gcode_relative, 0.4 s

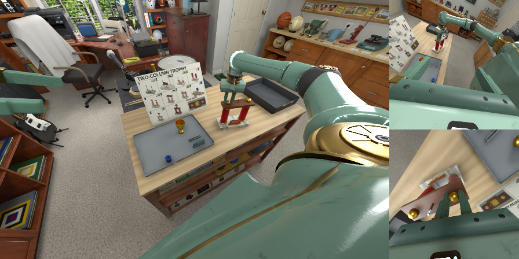R 473 -525 185, 1 0 -100, 61 79 1, 22. L 429 57 487, -17 -91 -37, -98 12 16, 110. Camera 109 -45 619, 53 -38 -76, -58 -82 0

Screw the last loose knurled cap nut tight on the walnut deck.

T1 G91 G1 X0.0 Y0.4 Z-0.2 A0.1 B0.5 C-44.6 S0.0
